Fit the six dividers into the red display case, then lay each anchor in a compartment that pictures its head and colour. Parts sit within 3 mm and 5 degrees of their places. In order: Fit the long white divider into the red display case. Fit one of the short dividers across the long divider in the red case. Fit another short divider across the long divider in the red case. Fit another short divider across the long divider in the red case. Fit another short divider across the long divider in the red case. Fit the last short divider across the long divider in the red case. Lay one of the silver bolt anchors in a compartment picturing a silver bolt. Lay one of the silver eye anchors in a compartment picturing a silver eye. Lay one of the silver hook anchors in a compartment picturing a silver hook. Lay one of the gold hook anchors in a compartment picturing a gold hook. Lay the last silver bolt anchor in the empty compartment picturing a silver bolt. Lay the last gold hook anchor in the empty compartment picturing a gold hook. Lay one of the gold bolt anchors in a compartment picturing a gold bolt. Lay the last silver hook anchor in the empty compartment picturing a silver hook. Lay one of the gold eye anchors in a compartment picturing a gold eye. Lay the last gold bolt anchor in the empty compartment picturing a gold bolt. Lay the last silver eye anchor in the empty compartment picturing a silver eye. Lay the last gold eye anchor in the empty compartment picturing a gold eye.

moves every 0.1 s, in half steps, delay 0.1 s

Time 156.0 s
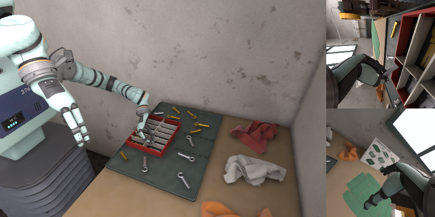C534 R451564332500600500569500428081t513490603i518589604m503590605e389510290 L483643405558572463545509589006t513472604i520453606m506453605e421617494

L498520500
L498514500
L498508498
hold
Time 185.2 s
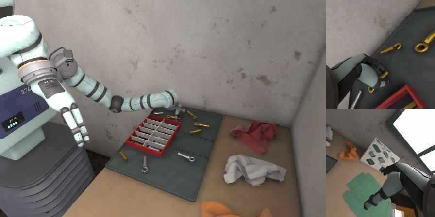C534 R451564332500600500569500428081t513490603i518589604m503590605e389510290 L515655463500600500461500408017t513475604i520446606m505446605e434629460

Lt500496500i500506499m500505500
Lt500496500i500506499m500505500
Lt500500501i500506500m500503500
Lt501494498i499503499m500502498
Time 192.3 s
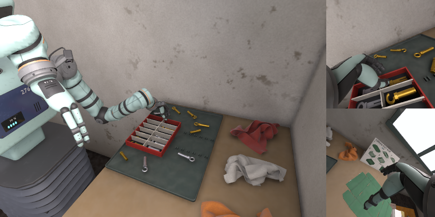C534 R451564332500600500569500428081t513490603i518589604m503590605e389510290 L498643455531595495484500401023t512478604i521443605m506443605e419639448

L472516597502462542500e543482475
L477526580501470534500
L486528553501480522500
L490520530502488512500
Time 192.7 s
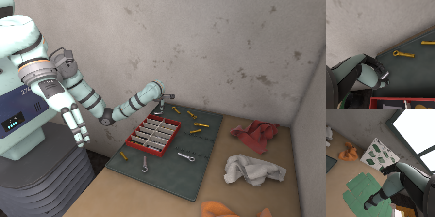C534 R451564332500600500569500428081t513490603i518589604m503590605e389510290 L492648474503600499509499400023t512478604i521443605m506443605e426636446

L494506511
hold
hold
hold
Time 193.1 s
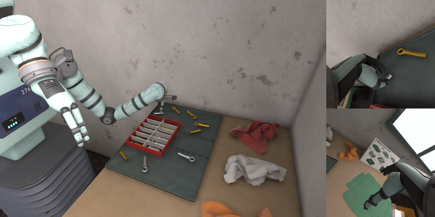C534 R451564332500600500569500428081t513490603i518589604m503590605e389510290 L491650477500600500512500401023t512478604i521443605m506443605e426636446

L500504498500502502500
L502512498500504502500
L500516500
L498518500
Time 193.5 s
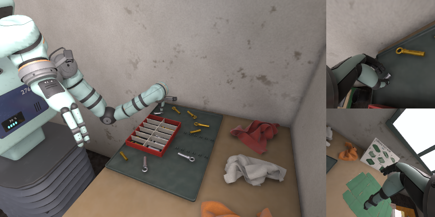C534 R451564332500600500569500428081t513490603i518589604m503590605e389510290 L492652476499600500510500401023t512478604i521443605m506443605e425637447

L496516501
L498508500
L498502500
hold
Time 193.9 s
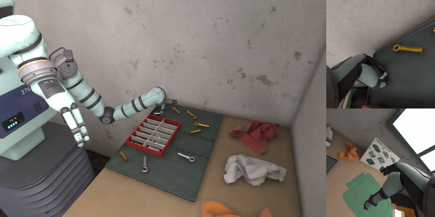C534 R451564332500600500569500428081t513490603i518589604m503590605e389510290 L492655477499600500510500401023t512478604i521443605m506443605e424637448

Li499499500
hold
Lt500497500i500503500m499502500
Lt500495500i500505500m499505500
hold
Lt500496500i500506500m500505500
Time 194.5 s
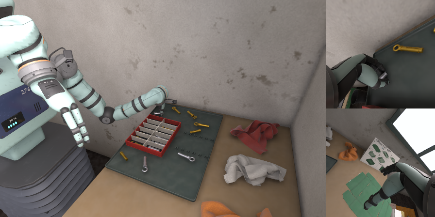C534 R451564332500600500569500428081t513490603i518589604m503590605e389510290 L492655477499600500510500401017t513476604i520446605m505446605e424637449

Lt500496500i500505500m500505500
Lt500496500i500506500
Lt500495500i500506500m500505500
Lt500499500i500502500m500501500
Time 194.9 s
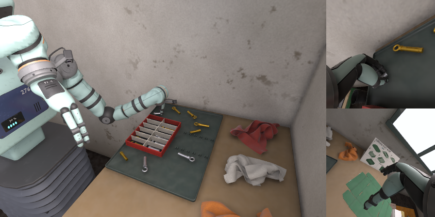C534 R451564332500600500569500428081t513490603i518589604m503590605e389510290 L492655477499600500510500401010t513473605i520451606m505451605e424637448

Lt501492497i499504498m500503498
L500500498t502484494i498506496m500506496
Lt502480492i498509496m500508496
hold
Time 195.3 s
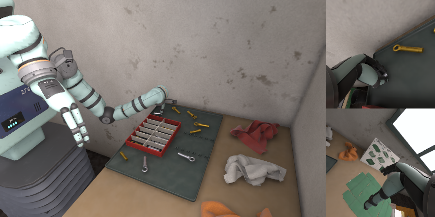C534 R451564332500600500569500428081t513490603i518589604m503590605e389510290 L492655476499600500510500401007t513472604i520452605m506452605e424637448

Lm499508496
hold
hold
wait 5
L495484497499502496500
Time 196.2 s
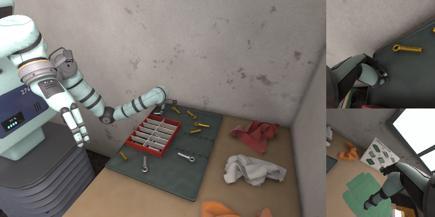C534 R451564332500600500569500428081t513490603i518589604m503590605e389510290 L492655476499600500510500401006t513471604i520452605m505452605e424637448

L493464495501506492500
L490440489502510484500
L485426482501514478500e484506500
L482440476500518474500e472512514
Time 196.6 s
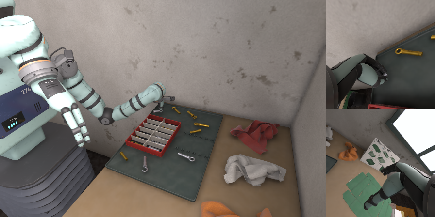C534 R451564332500600500569500428081t513490603i518589604m503590605e389510290 L491646475509600500505500400006t513471604i520452605m505452605e421638447

L482462476502520469500
L483482478500520470500
L485494480498520470500
L485500480495520468500
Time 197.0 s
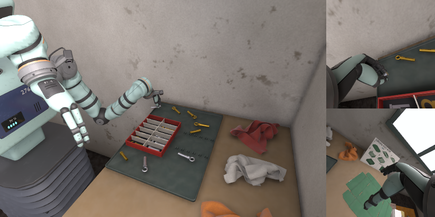C534 R451564332500600500569500428081t513490603i518589604m503590605e389510290 L488639470531595498490501401006t513471604i520452605m505452605e410642456

L483500478493520469500
L483498478492520471500
L483500478492520471500e434484574
L483500478491520469500
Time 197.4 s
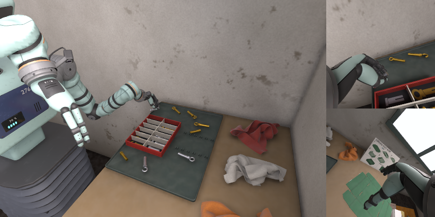C534 R451564332500600500569500428081t513490603i518589604m503590605e389510290 L486639465550586488475501403006t513471604i520452605m505452605e395641471

L483500480489520469500
L485500480490520473500
L487500482490518475500
L490500487491514481500
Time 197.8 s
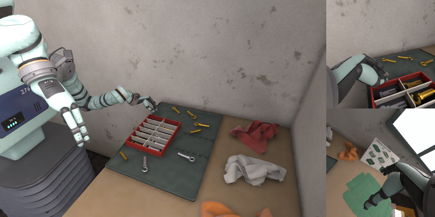C534 R451564332500600500569500428081t513490603i518589604m503590605e389510290 L483640460565572475462502407006t513471604i520452605m505452605e383635482

L493498491494510489500
hold
hold
L498498500
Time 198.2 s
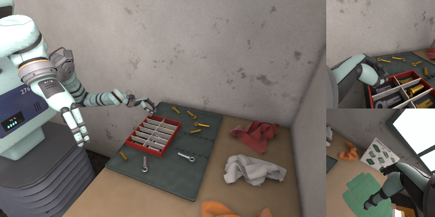C534 R451564332500600500569500428081t513490603i518589604m503590605e389510290 L482640458568566468457501410006t513471604i520452605m505452605e380633485

hold
hold
L498500498500498500500
L498504498500496500500
L498512498500496500500t503483494i498510496e500502498
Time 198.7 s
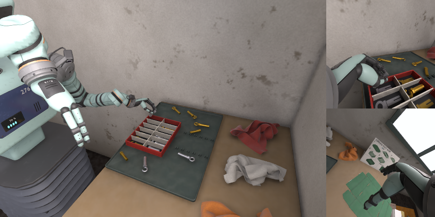C534 R451564332500600500569500428081t513490603i518589604m503590605e389510290 L482641458568566469458501409006t513471604i520452605m505452605e380634484

L498520498
L498522500
L496520501
L496514501
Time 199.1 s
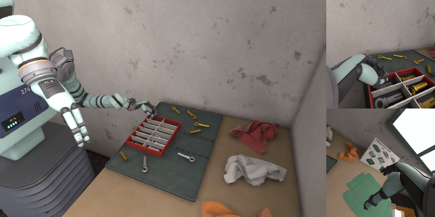C534 R451564332500600500569500428081t513490603i518589604m503590605e389510290 L482646458568566470459501409006t513471604i521452605m505452605e378634484

L498506500
L498502498
hold
hold
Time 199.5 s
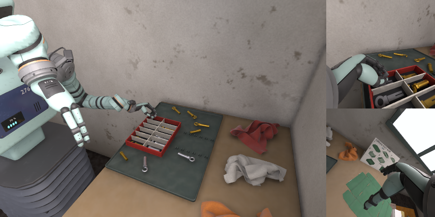C534 R451564332500600500569500428081t513490603i518589604m503590605e389510290 L482647458569566470459501409006t513471604i521452605m505452605e378634484

Lt502487495i498507497m499506497
Lt500495499i499503499m500502499
Lt500501500i500499500m500499500
Lt500501500i500499500m500499500
Lt500501500i500498500m500498500
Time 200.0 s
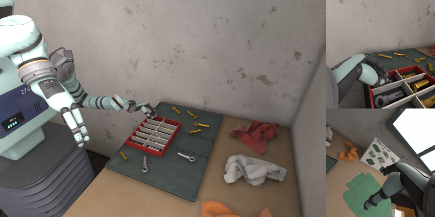C534 R451564332500600500569500428081t513490603i518589604m503590605e389510290 L482647458568566470459501409010t513473604i521451605m505450605e378634484

Lt500502500i500498500m500498500
Lt500505500i500493500m500494500
Lt500505500i500493500m500494500
hold
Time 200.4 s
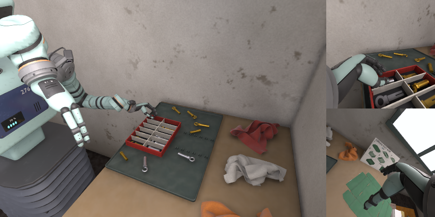C534 R451564332500600500569500428081t513490603i518589604m503590605e389510290 L482647458568566470459501409019t513477604i521446605m505445605e378634484

Li499497500
Lm500498500
Lm500498501
hold
L500496500
L500494500
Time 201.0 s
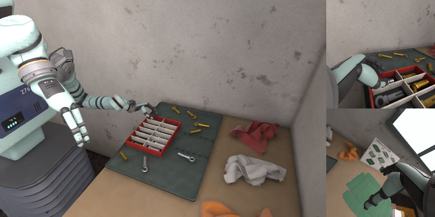C534 R451564332500600500569500428081t513490603i518589604m503590605e389510290 L482647458568566470459501409023t513478604i520443605m505443605e378634484

L500492502
L508490503501504504500
L534488511506514515500e553484531
L562488521514524526500m500501500e590468549
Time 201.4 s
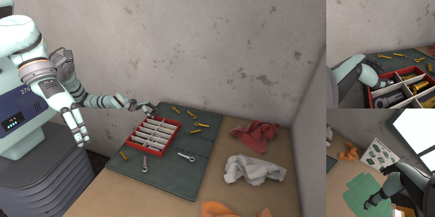C534 R451564332500600500569500428081t513490603i518589604m503590605e389510290 L486646459563570468455501411023t513478604i520443605m505442606e383632487

L592490533524536537500e626448558
L613490538531544544500e647426553
L623490540537548545500
L623490540543548542500
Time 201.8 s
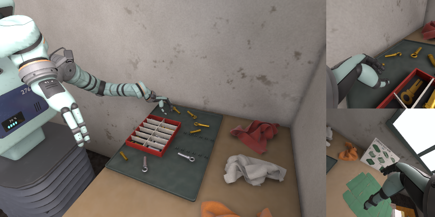C534 R452564332500600500569500428081t513490603i518589604m503590605e389510290 L508646467528592472429500429023t513478604i520443605m505443606e413618497

L615498538544544536500
L600506534541540528500
L570512524531530518500
L541514514520518509500
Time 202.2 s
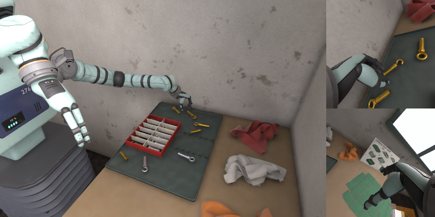C534 R452564332500600500569500428081t513490603i518589604m503590605e389510290 L529648475501600495412499452023t513478604i520443605m505443606e436607490

L517508506510508503500
L502500500504502499500
hold
hold
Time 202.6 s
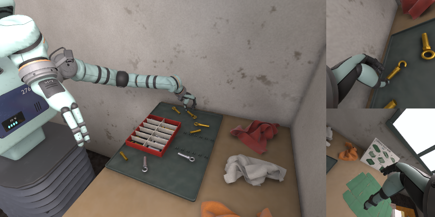C534 R451564332500600500569500428081t513490603i518589604m503590605e389510290 L532650476500600500410500456023t513478604i520443605m505443606e439606488

hold
hold
L497498496
hold
hold
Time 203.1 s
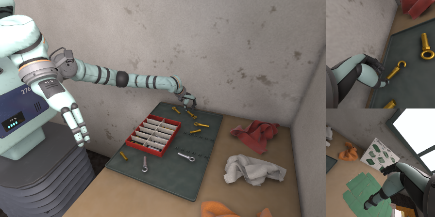C534 R451564332500600500569500428081t513490603i518589604m503590605e389510290 L532650476500600500410500456023t513478604i520443605m505443606e439606488

hold
L498502498
L498508498500502500500
L498514498
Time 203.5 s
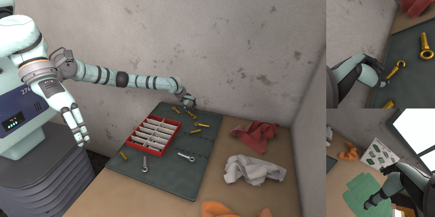C534 R451564332500600500569500428081t513490603i518589604m503590605e389510290 L532651475500600500410500456023t513478604i520443605m505443606e439607488

L498518498
L498514500
L498508500
L498502498
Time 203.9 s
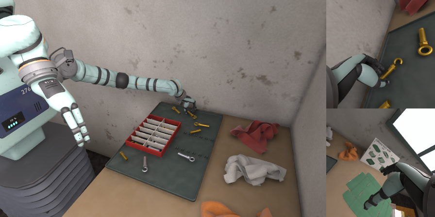C534 R451564332500600500569500428081t513490603i518589604m503590605e389510290 L532655475500600500410500456023t513478604i520443605m505443606e439608487

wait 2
Lm500499500
Lt500497500i500503500m500503500
Lt500495500i500505500m500505500
Li500505500m500505500
Lt500496500i500505500m500505500
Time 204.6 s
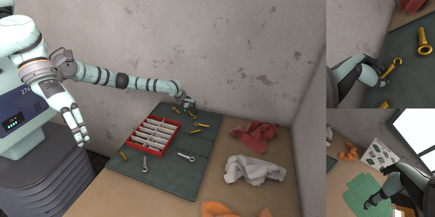C534 R451564332500600500569500428081t513490603i518589604m503590605e389510290 L532655475500600500410500456017t513475604i520446605m505447605e439608486

Lt500496500i500505500m500505500
Lt500496500i500506500m500505500
Lt500495500i500506500m500506500
Lt500497499i500502499m500502499
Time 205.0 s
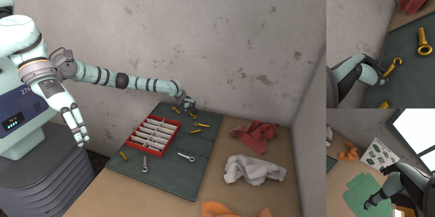C534 R451564332500600500569500428081t513490603i518589604m503590605e389510290 L532655475500600500410500456009t513473605i520451606m505451606e439608486

Lt501489496i499504498m500504497
Lt501482493i498507497m499507496
Lt502480492i498509497m499508496
Lm499509496
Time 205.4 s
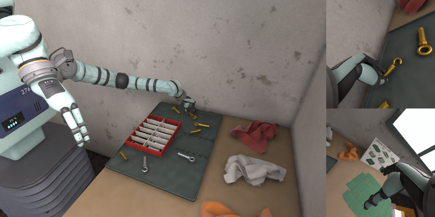C534 R451564332500600500569500428081t513490603i518589604m503590605e389510290 L532655475500600500410500456007t513471604i520451605m505452605e439608486

L496498501i498510496
Lt502482493
hold
hold
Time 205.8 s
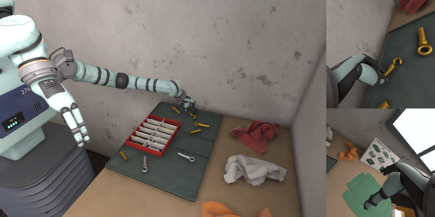C534 R451564332500600500569500428081t513490603i518589604m503590605e389510290 L532655475500600500410500456006t513471604i520452605m505452605e439608487

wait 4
L493484497502504500500
L489464492502510500500
L481436483504518501500
L472418474507528503500
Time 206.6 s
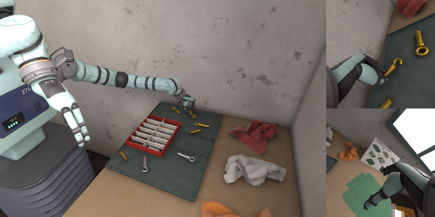C534 R452564332500600500569500428081t513490603i518589604m503590605e389510290 L530649474500600502407500463006t513471604i520452605m505452605e437606490

L467428468507534503500
L465450467507536503500
L465474467507538503500
L464490465506538501500
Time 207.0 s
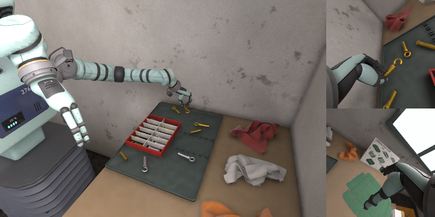C534 R451564332500600500569500428081t513490603i518589604m503590605e389510290 L523638467499600508401500489006t513471604i520452605m505452605e434601496

L464494465508538501500
L463496465508538501500
L463496467508538499500
L463496467506536499500
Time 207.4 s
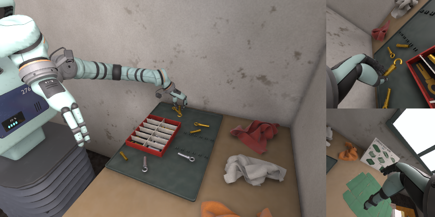C534 R451564332500600500569500428081t513490603i518589604m503590605e389510290 L515638460503599514402500518006t513471604i520452605m505452605e430600500

L463496467506536499500
L465496467508538499500
L465496467508538497500
L463496467506538497500
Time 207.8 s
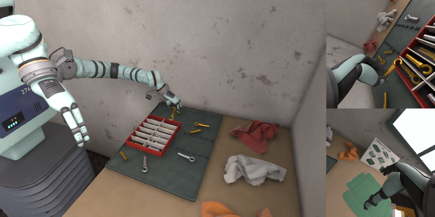C534 R451564332500600500569500428081t513490603i518589604m503590605e389510290 L508638453509598518411500545006t513471604i520452605m505452605e427599503

L463496467506536497500
L463496467505536495500
L463498467505538495500
L463498467505538495500
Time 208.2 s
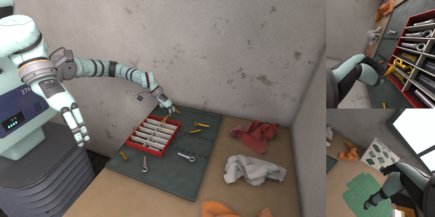C534 R451564332500600500569500428081t513490603i518589604m503590605e389510290 L500638446518596519427500568006t513471604i520452605m505452605e424597505

L463498469505536495500
L463496469505536495500
L463496467503538495500
L461498467503538493500
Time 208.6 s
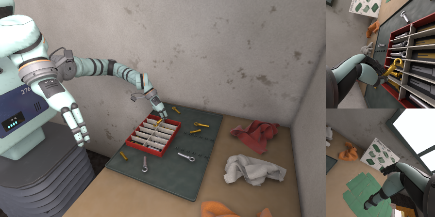C534 R451564332500600500569500428081t513490603i518589604m503590605e389510290 L493638439527595516449500586006t513471604i520452605m505452605e422596507

L463498469503536493500
L463496469503536493500e494502503
L463496469501536494500
L463498469501538494500
